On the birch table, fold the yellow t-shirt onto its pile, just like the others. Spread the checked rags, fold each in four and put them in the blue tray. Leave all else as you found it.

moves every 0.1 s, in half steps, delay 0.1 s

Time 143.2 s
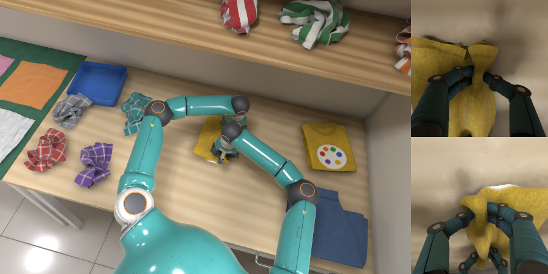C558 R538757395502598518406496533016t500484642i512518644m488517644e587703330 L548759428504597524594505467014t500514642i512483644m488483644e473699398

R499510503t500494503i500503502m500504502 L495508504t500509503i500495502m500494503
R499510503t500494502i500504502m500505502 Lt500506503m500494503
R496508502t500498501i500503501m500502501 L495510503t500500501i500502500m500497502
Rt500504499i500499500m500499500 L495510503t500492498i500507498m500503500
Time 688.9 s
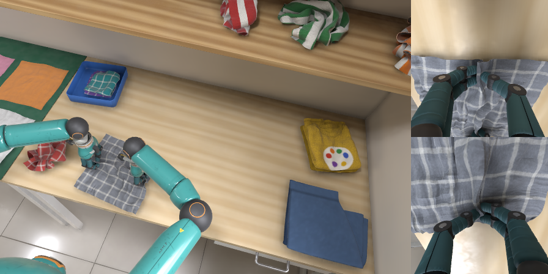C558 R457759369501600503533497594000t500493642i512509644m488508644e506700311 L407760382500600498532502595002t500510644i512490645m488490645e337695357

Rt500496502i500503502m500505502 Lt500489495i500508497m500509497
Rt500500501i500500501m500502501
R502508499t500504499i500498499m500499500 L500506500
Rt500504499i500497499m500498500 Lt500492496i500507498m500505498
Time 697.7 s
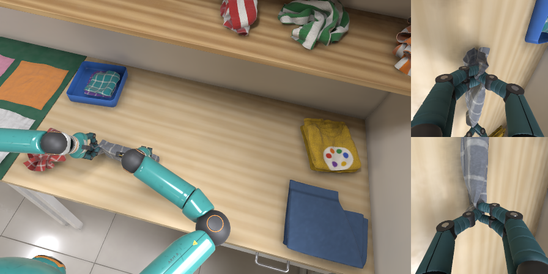C558 R461742376501587550519451585000t500496642i512506644m488504644e519695300 L410743386519587546519450585000t500506642i512494644m488495644e324688355

R494530468 L493530466502500499500
R492528469504500499500 L492530469504500501500
R492526469 L493528471
R495524470502500499500 L495524470502500499500
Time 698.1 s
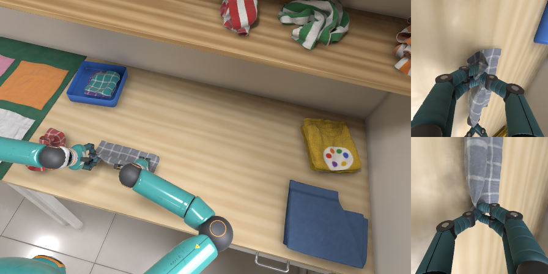C558 R459748369502585552518448584000t500496642i512506644m488504644e520698297 L408749380519585549519448583000t500506642i512494644m488495644e322692355

R495522472502500499500e508506491 L495522470502500499500
R494518475502500499500 L494520475502500499500
R495516477502500499500 L495516477502500499500
R495514477 L495514477502500499500
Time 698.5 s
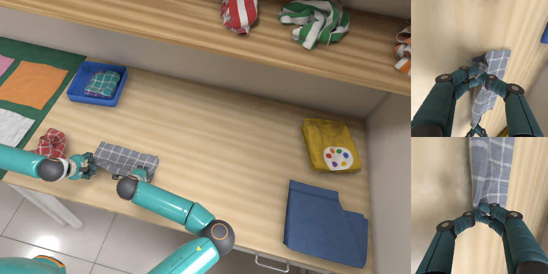C558 R458753363502584554518447583000t500496642i512506644m488504644e522700296 L407754374519584550518447583000t500506642i512494644m488495644e322695355

R495514478502500499500 L495514478502500499500
R496510480 L496512480
R496508482 L496510482
R496508482 L496508482
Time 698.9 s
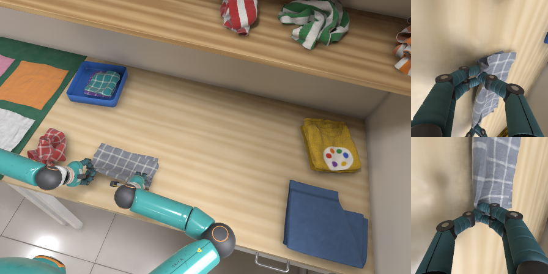C558 R457755359503584555518446582000t500496642i512506644m488504644e522702294 L406756369520584551518446582000t500506642i512494644m488495644e322697355

R497506484 L498504486
R498504486 L496502487
R498502488 L496502489
R499502490 L497502490
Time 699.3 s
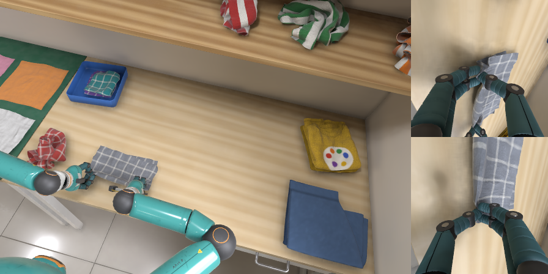C558 R456757355503584554518446582000t500496642i512506644m488504644e523703294 L405757366520584551518446582000t500506642i512494644m488495644e322698355

R499500490 L499502490
R499500492 L499502492
R499500496 L499500496
hold
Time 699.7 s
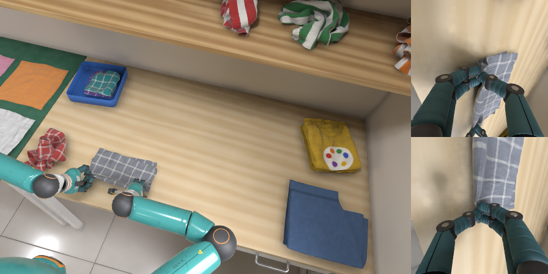C558 R456757354503584554518446582000t500496642i512506644m488504644e523703293 L405758364520584551518446582000t500506642i512494644m488495644e322698355

hold
L500500500
Li500517492
R499500498502502499500t500515491i500488494m500489495 L499500498502500499500t500485492i500512495m500511495
R501498496t500501499i500499499m500501500 L499498496t500499499i500499500m500499500
R501496496t500489503i500508502m500510503 L499498496t500509502i500492502m500491502
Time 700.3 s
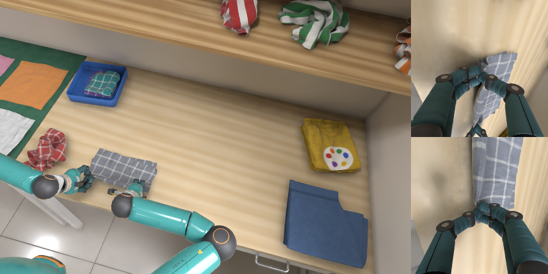C558 R456757353503583555519445582000t500496643i512506644m488504644e523703293 L405758364520583552518445582000t500506643i512494644m488495644e322699355

R503496495t500489503i500508502 L497496497t500511503i500490503m500490503
R502496493t500485503i500512502m500513502 L496494493498500501500t500513503i500488502m500488502
R501494491498500501500t500493501i500506501m500506501 L495492491t500507501i500493501m500493501
R503492489494500502500t500494500i500506500m500506500 L493492490494500502500t500505500i500495500m500495500
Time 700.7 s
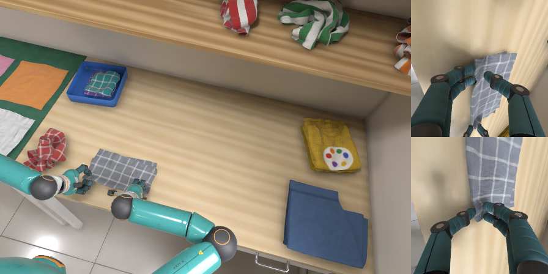C558 R456755352503584555519446582018t500482646i512517647m488517647e523703293 L404756362520584551518446582019t500519645i512482647m488482647e321698354

R505490488492500502500 L489490491490500501500t500504500i500496500m500496500
R507488489490500501500t500497500i500504500m500503500 L490488495490500501500
R508488491488500502500t500497500i500504500m500503500 L491486497489500504500t500503500i500497500m500497500e489474499
R508484498488500502500 L490480503489500504500
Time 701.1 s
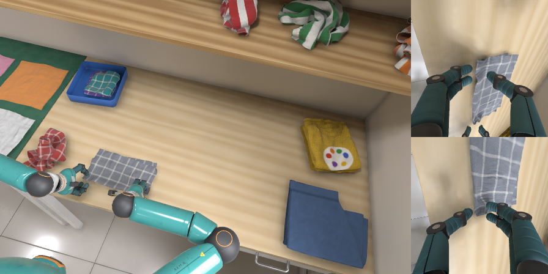C558 R457754349502587550519451585025t500479646i512520646m488520647e524700292 L402755361519587546519451585026t500522645i512479647m488479647e319696354

R509478503490500501500t500497500i500503500m500503500 L492474507488500502500t500502500i500498500m500498500
R508472506488500502500e503470501 L493470511488502502500m500498500
R509468510489500504500t500498500i500502500m500502500 L494466514488502502500t500502500i500498500m500498500
R510470511489500504500 L497468518489500504500
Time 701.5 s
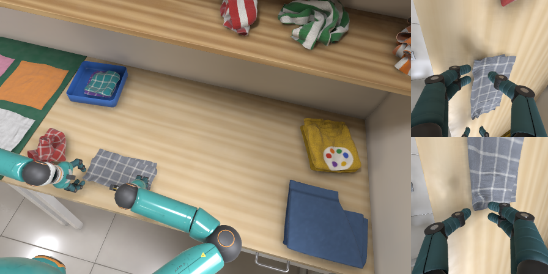C558 R459747350500591541520460589031t500475646i512524646m488523647e525694292 L400748363517592536520461590031t500525645i512477647m488476647e316688353

R511472513488500502500t500498500i500502500m500502500 L501472516487498504500t500502500i500498500m500498500
R513472515486498502500i500501500 L503476516486498502500
R513474515487498504500i500501500m500502500 L506478517486496502500t500502500i500498500m500498500
R513476515489500504500t500499500i500501500 L506478519488496502500t500501500
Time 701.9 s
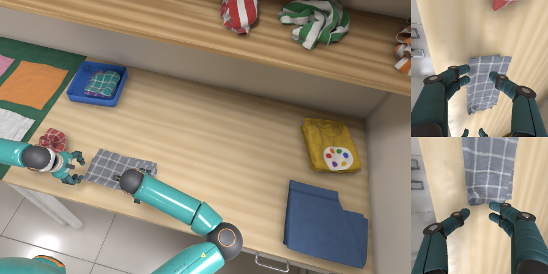C558 R462741353497595532521469593035t500474646i512525647m488525647e525690292 L400742366514595527519470594035t500527645i512475647m488475647e317685353

R514478517489500504500t500499500 L508478518488494502500t500501500
R514480518487500504500i500501500m500501500 L508482518488494502500
R515480520487500504500t500499500i500501500m500501500 L511484520488494502500t500501500i500499500m500499500
R515482520489500506500i500501500 L511484522488492502500
